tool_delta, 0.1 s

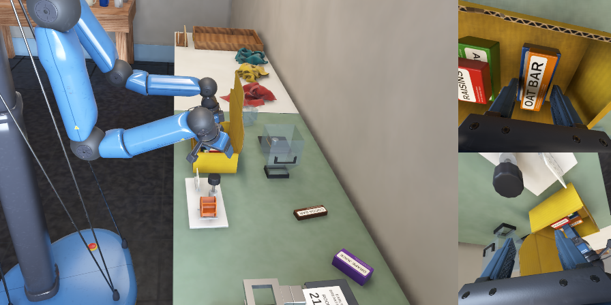R 29 667 1066, 27 76 59, -89 -3 45, 66. L 17 788 1338, 21 98 2, -11 0 99, 54. Base. Camera 837, 5 54 84, 100 -9 0

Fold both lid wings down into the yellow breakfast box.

R477476503483489483500 L499502472501498504500 B500500500
